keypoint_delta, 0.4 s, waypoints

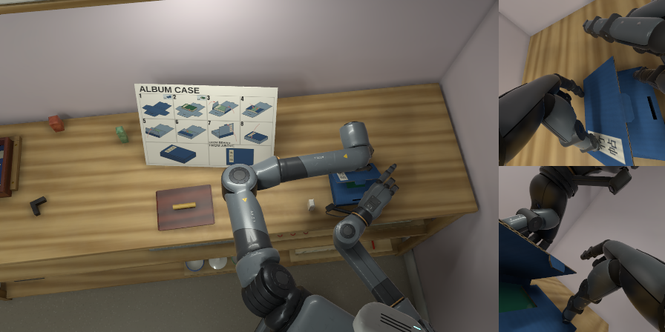R 422 1340 493, 57 58 58, 40 -82 42, 67, tips 17 -10 122, 29 105 124, 6 43 75, -13 40 67. L 331 1375 571, -27 94 -18, -78 -33 -53, 56, tips 16 3 123, 28 -95 125, 6 -44 75, -13 -40 67. Base. Camera 2209, 0 93 38, 100 0 0

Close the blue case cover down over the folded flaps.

R502505500497507497503494504t502492497i500501499m500500500r500499500 L494499482515513517515498508t501500500i500502500m500500499r500500500 B500500500
